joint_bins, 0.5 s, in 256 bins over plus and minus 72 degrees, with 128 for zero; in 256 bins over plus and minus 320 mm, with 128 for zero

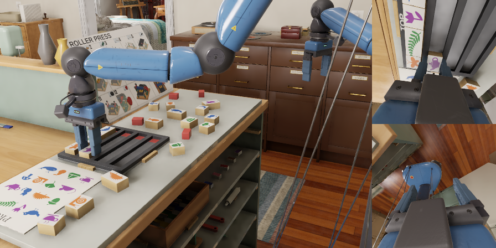R joints 0 -17 130 0 -113 0, 314 -215 106, 0 0 -100, 0 -100 0, 94. L joints 54 25 70 0 -95 -119, 379 621 47, 0 0 -100, -91 -42 0, 33. Torso joints 793. Base. Camera -480 929 456, 76 -54 -37, -59 -81 -3

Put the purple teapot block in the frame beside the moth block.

128 128 128 128 128 128 255 128 128 128 128 128 128 130 128 128 128 128
